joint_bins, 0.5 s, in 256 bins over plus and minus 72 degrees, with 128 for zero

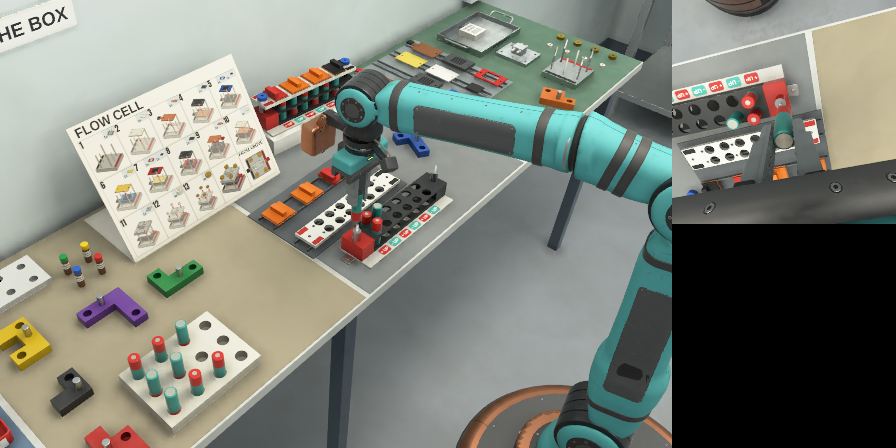R joints -29 -2 99 0 82 11, 565 278 165, 0 1 -100, -30 95 1, 20. Camera -273 859 1030, 62 -39 -68, -51 -86 3

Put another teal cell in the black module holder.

139 126 139 128 119 117 27
